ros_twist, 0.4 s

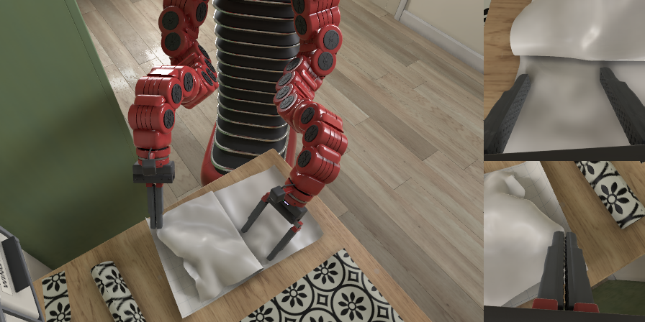R 759 -95 893, 64 10 -77, 21 -98 5, 2. L 728 133 815, 54 -43 -72, -62 -79 0, 80. Camera 1039 149 1595, -56 -11 -82, -19 98 0

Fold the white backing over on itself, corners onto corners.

right_twist: {linear: {x: 0.009, y: -0.023, z: 0.009}, angular: {x: 0.00, y: 0.00, z: -0.02}}
right_gripper: {position: 0.000}
left_twist: {linear: {x: 0.000, y: -0.001, z: -0.005}, angular: {x: 0.01, y: 0.00, z: 0.00}}
left_gripper: {position: 0.080}
